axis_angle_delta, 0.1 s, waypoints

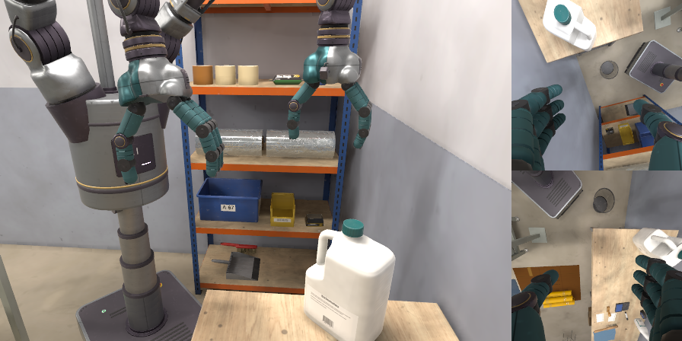R 655 -85 409, 18 5 -98, 67 72 16, 172, tips 0 -103 233, 37 97 235, 0 97 235, -37 97 235. L 752 352 433, 1 2 -100, -88 -47 -2, 159, tips 0 99 233, 37 -88 235, 0 -88 235, -37 -88 235. Camera 1299 -383 662, -71 60 -36, 65 76 0

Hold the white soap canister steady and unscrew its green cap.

right position: 2.1 6.3 -5.7; rotation: 0.33 -0.27 -0.91 29.3; gripper: 15.2; thumb: 0.0 1.8 0.2; index: 0.0 -0.9 0.1; middle: 0.0 -0.9 0.1; ring: 0.0 -0.9 0.1
left position: 4.3 -3.5 -1.2; rotation: 0.04 -0.03 -1.00 37.7; gripper: 13.4; thumb: 0.0 -1.2 -0.1; index: 0.0 1.6 0.0; middle: 0.0 1.6 0.0; ring: 0.0 1.6 0.0
